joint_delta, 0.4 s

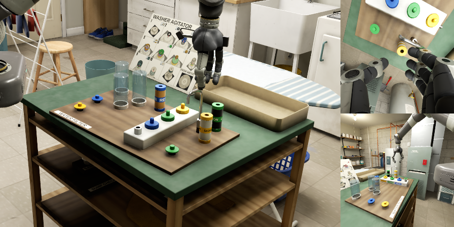R joints 5 44 10 73 -29 75 -74, 722 11 243, 0 0 -100, 53 85 0, 41, tips 0 -33 174, 30 32 177, 0 32 177, -30 32 177. Torso joints 880. Base. Camera 280 -1326 754, 22 88 -41, 97 -22 5

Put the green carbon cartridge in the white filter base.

R442602478346485560568510t500494501i500504501m500504501r500504501 B500500500
